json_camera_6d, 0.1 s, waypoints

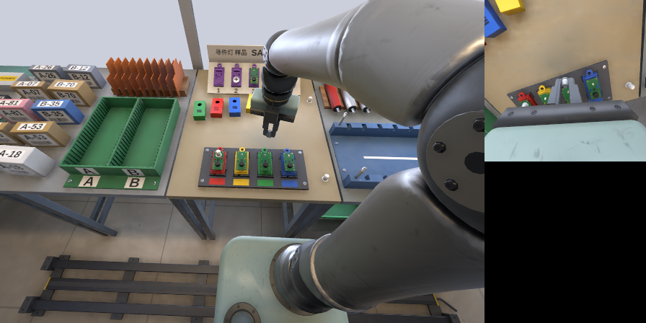R 79 -86 569, 0 54 84, 96 25 -16, 13. Camera 513, 0 -54 -84
{"arm": {"position": [0.079, -0.086, 0.569], "rotation": [0.292, -0.807, 0.513, 0.956, 0.246, -0.158], "gripper": 0.013}}

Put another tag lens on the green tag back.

{"arm": {"position": [0.068, -0.044, 0.556], "rotation": [0.292, -0.804, 0.517, 0.956, 0.245, -0.159], "gripper": 0.010}}
